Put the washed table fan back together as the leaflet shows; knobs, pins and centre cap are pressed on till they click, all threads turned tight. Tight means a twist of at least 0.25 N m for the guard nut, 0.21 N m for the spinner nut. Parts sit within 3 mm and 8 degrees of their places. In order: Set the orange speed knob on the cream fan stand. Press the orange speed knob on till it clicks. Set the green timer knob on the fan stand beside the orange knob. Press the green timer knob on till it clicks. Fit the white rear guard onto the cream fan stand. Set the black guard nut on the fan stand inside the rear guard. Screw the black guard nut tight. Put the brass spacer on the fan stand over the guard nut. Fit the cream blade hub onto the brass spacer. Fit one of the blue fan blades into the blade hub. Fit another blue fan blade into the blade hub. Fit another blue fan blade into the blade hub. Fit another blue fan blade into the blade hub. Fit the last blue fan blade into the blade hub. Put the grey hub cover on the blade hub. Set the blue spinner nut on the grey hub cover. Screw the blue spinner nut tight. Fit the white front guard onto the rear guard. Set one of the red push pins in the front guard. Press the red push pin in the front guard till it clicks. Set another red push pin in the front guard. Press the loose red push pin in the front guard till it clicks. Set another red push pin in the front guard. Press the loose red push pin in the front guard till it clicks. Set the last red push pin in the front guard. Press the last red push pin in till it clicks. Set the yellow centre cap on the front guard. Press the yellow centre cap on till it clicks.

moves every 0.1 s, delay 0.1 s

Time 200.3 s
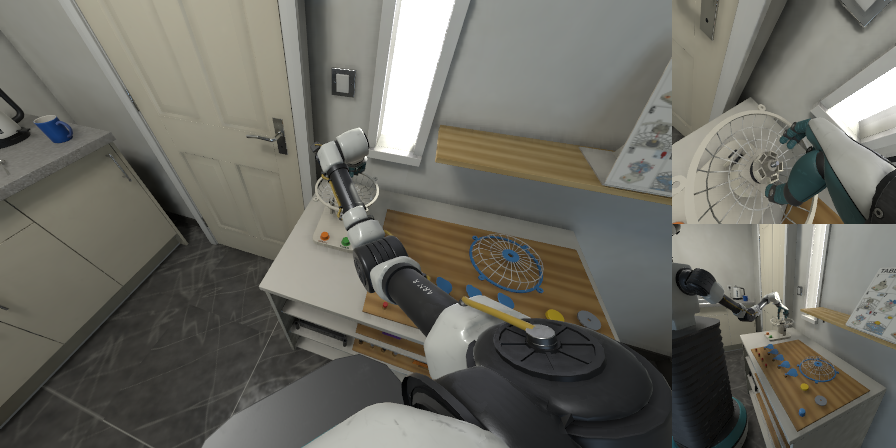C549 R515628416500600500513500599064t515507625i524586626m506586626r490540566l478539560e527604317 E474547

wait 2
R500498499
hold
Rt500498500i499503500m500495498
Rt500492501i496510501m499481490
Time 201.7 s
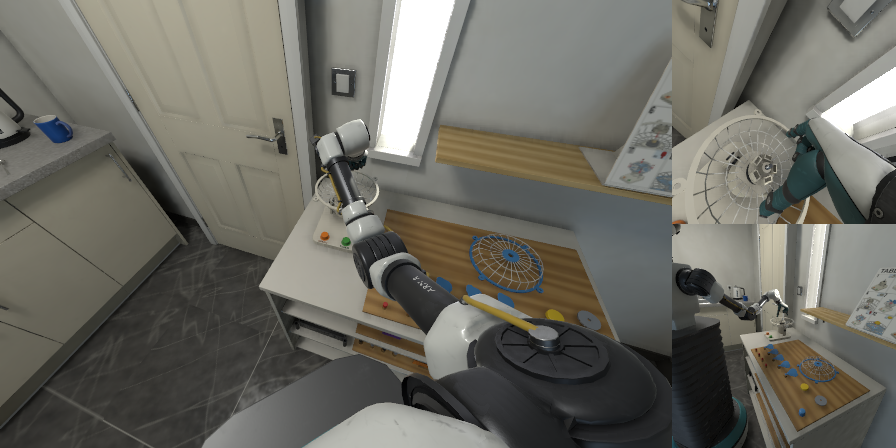C549 R515626416500600500513500599071t515488623i516605624m506544574r490540566l478539560e527603317 E474547

R510491471499486500500t500515500i499487501
R516487457499478500500t500512496i500487495
R519485448499472500500t500510490i500490491
R521485443499469500500t501511484i501488483
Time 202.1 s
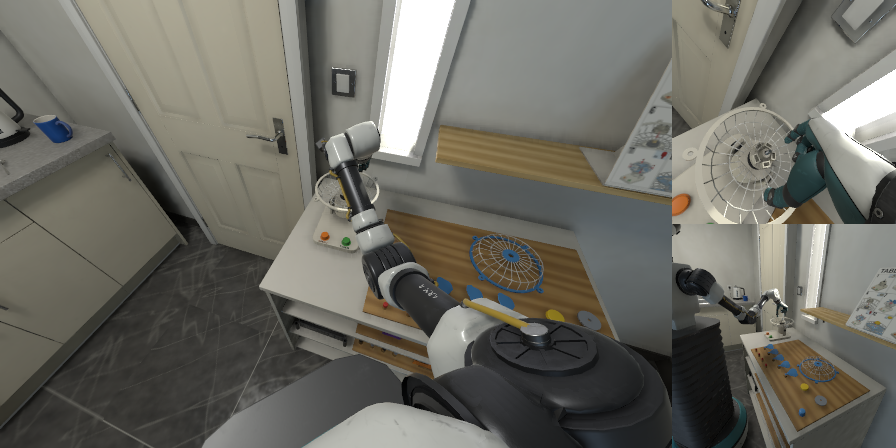C549 R518623408500600499498501600047t515504623i515590625m506544574r490540566l478539560e534610313 E474547

R520489443499468499500t501510486i501490487
R519496445498469499500t501511491i501490492
R518505447498470499500t501510497i502490498
R518517447498472500500t501512499i501488499
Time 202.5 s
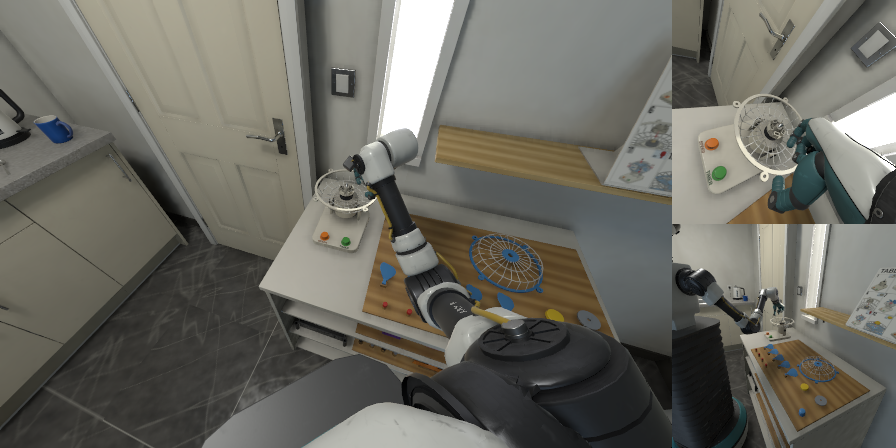C548 R527620385502600499456501590025t516519607i516574608m506544574r490540566l479539560e566616303 E474547

R517528447498473500500i501489500
R516538449498475500500i501495500
R514544453498476500500t500503500i500497500
R513547457498477500500t499496500i500498499
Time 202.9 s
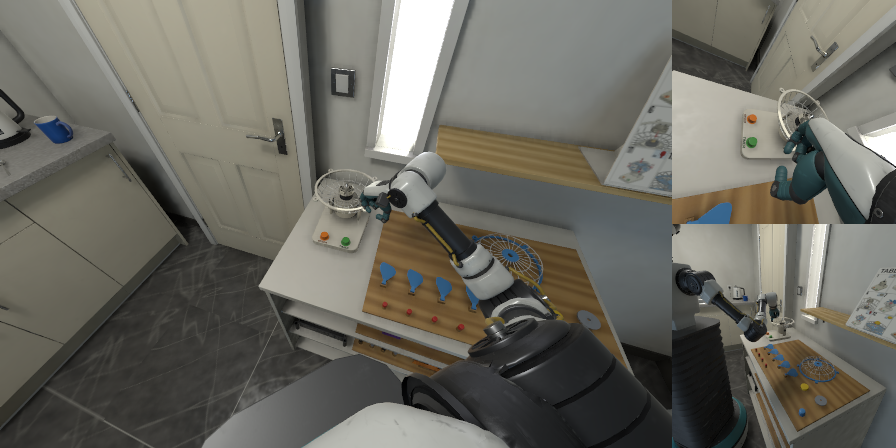C548 R533631367503600499429503570009t517530606i518563608m506543574r490540566l479539560e598604289 E474547

R513549459499478500500t500498499i501495498m500500498r500500499l500500498
R514549460499478500500t500502500i500499500m500501500r500500501l501500500
R514548460499479500500t501504500m500500501r500500501
R513543465499481500500m500500501r500500501l500500501
